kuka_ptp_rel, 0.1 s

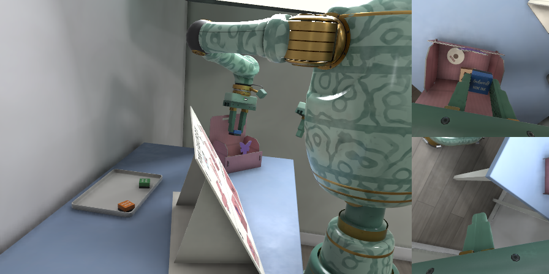R joints 67 50 -83 88 114 -72 49, 477 -218 81, -2 42 -91, -3 91 42, 0. L joints 95 22 -111 92 121 -98 101, 450 125 143, -10 18 -98, -1 98 18, 31. Torso joints 378. Base. Camera -517 836 467, 82 -50 -29, -51 -86 5

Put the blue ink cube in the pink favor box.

R: GRIP(0.2)
L: PTP_REL {A1 -1.00, A2 -0.02, A3 -0.38, A4 -0.05, A5 -1.59, A6 0.79, A7 0.05}
L: GRIP(24.6)
